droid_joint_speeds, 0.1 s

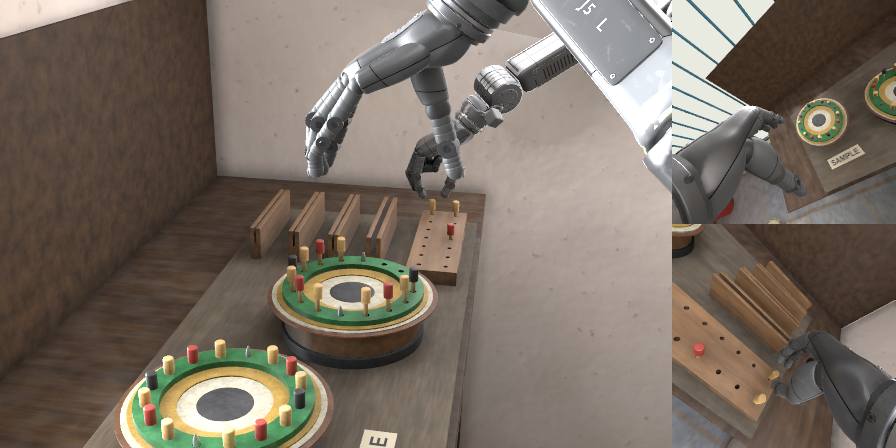R joints 43 87 -74 104 59 -24 28, 400 -453 87, 3 0 -100, 99 12 3, 27, tips 15 26 125, 24 68 126, 6 68 125, -10 40 66, -21 39 60. L joints 71 70 -38 121 75 -95 40, 413 317 395, 0 0 -100, -100 5 0, 96, tips 15 12 123, 21 -106 124, 4 -106 125, -13 -107 122, -28 -104 102. Torso joints 334. Base. Camera 347 998 620, 15 -91 -39, -99 -16 0

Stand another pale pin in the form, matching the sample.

[-0.06, -0.06, -0.03, -0.07, -0.10, 0.07, 0.07, 0.74, 0.000, 0.035, 0.000, 0.000, -0.034, 0.000, 0.000, -0.019, 0.000, 0.000, 0.000, 0.000, 0.000, 0.000, 0.000, 0.00, 0.00, 0.00, 0.00, 0.00, 0.00, 0.00, 0.00, 0.000, 0.000, 0.000, 0.000, 0.000, 0.000, 0.000, 0.000, 0.000, 0.000, 0.000, 0.000, 0.000, 0.000, 0.000, 0.000, 0.000, 0.000, 0.00]
